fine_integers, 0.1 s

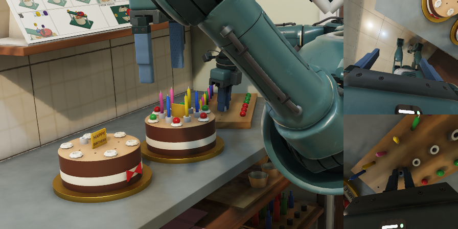R 431 -523 37, 13 -3 -99, -25 -97 0, 17. L 307 173 287, 0 0 -100, 0 -100 0, 110. Base. Camera -16 891 427, 39 -88 -27, -92 -38 -6
43082,-52279,3671,30940,-3861,2151,1665,30731,17269,28734,31413,-8,4,11000,0,0,0

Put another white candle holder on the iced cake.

43402,-51853,6399,30945,-3853,2197,1288,30727,17275,28737,31412,-8,8,11000,-8,-7,0
